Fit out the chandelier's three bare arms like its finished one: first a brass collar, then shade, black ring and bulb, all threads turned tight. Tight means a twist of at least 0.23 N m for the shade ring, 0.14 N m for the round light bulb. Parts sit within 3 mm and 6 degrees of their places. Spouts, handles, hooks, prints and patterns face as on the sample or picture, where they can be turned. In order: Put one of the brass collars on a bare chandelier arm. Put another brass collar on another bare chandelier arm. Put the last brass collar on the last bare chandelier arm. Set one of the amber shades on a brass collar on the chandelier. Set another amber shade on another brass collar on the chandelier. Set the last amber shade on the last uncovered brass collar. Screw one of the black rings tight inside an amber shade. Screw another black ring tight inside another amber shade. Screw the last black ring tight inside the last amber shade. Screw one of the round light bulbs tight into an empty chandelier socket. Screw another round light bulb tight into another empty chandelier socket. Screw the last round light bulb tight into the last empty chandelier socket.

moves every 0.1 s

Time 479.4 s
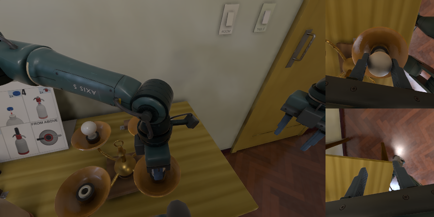C539 R588583315500600500558500419054e630526253 L496592300500600500514500401045e423522311

L499501500500500500509
hold
hold
hold
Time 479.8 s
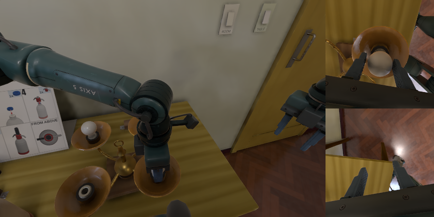C539 R588583315500600500558500419054e631526253 L496592300500600500514500401054e423522311

L500499500500495500500e502495499
L500499500500475500500e502491498
L500500500500453500500
L500501500500442500500
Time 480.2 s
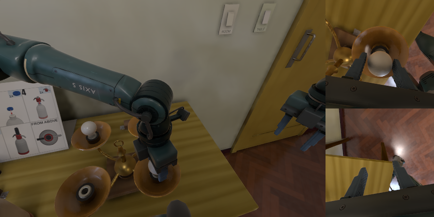C539 R588583315500600500558500419054e630526253 L496592300500600501556501417054e424520311

L500500500500440500500e502491498
L500500500499439500500
L500499500499439500500
L500500500500439500500e503489497
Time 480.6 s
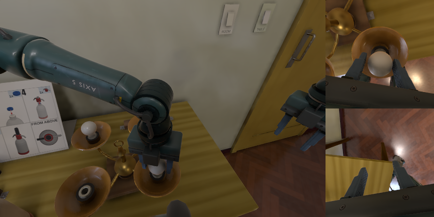C539 R588583315500600500558500419054e631526253 L496592300500600500600500491054e425517310

L500500500500439500500
L500500500500439500500
L500500500500440500500e504488496
L500500500500440500500
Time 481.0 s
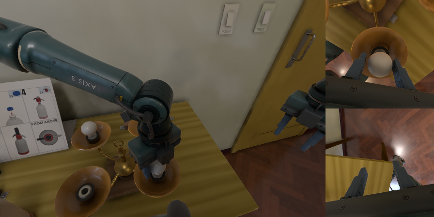C539 R588583315500600500558500419054e631526253 L496592300499600500571500571054e426512309

L501500500500439500500
L500500500500439500500e505487495
L500500500500439500500
L500499499500440500500
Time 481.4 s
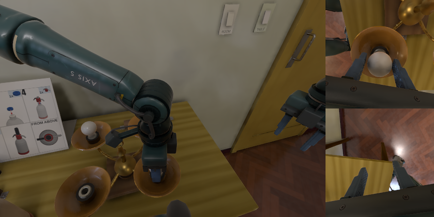C539 R588583315500600500558500419054e631526253 L496592300499600500489500599054e428507307

L500500500500440500500e506484493
L500500500500439500500
L500500500500439500500
L500500500500439500500
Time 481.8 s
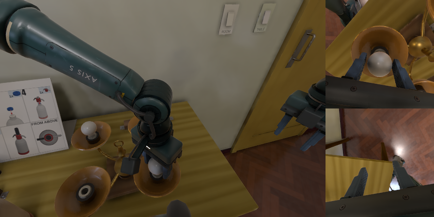C539 R588583315500600500558500419054e631526253 L496592300500600500416500555054e431501304

L500500500500440500500e511482489
L501499500500440500500
L500499500500439500500
L500500500500439500500
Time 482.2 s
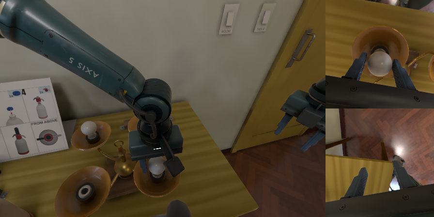C539 R588583315500600500558500419054e630526253 L496592300500600500402500480054e435493299

L500500500500440500500
L500500500500440500500e519480483
L500500500500443500490
L500500500500464500500
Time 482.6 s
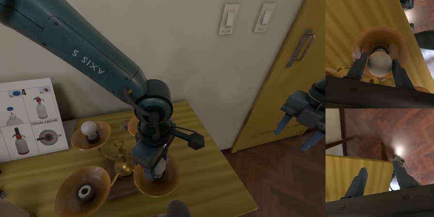C539 R588583315500600500558500419054e630526253 L496592300500600500451500413051e443485292

L500500500500487500500
L500500500500498500500
L500500500500504500497
L500500500500525500500
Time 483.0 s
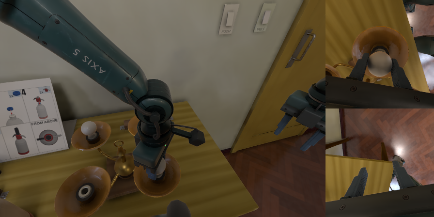C539 R588583315500600500558500419054e630526253 L496592300500600501461500408045e444484291

L500500500500547500500
L500500500500558500500
L500500500500561500500
L500500500500561500500
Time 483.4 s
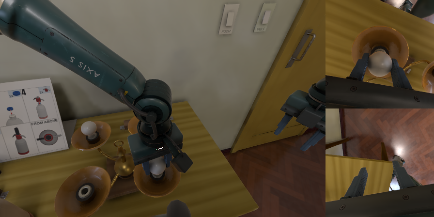C539 R588583315500600500558500419054e631526253 L496592300500600500404500472045e437491298

L500500500500560500500
L500500500500560500500
L500500500500561500500
L500500500500561500500e492515508
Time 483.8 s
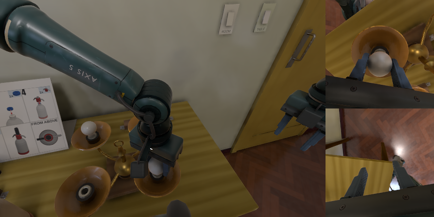C539 R588583315500600500558500419054e631526253 L496592300500600500418500557045e431500303

L500500500500561500500
L500500500501561500500
L500500500501560500500
L500500500500560500500e495512505
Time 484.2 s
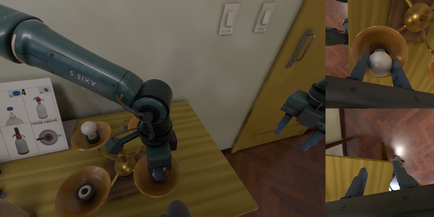C539 R588583315500600500558500418054e631526253 L496592300500600500491500600045e428506306

L500500500501561500500
L500500500501561500500
L500500500500561500500
L500500500501561500500e496510504
